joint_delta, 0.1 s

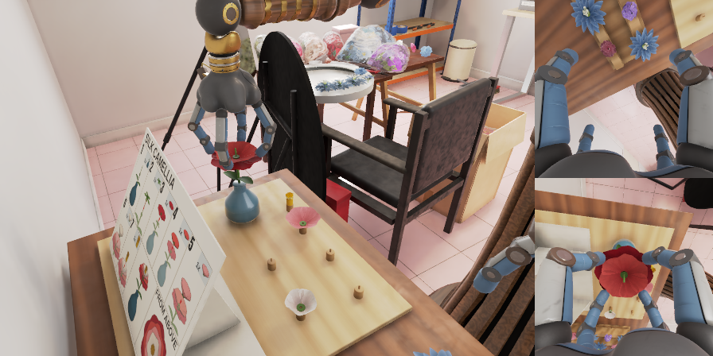R joints -86 -45 93 93 45 -94 -130, 517 -618 203, 0 0 -100, -59 81 0, 94, tips 0 -57 178, 57 0 179, 0 57 178, -57 0 179. L joints -79 44 86 103 -45 -102 73, 582 28 260, 0 0 -100, 0 -100 0, 195, tips 0 110 179, 110 0 179, 0 -110 179, -110 0 179. Torso joints 628. Camera 939 -42 601, -55 -62 -56, -72 69 -5

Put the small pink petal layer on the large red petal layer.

R500500500500500500500507t500497500i504500500m500504500r496500500
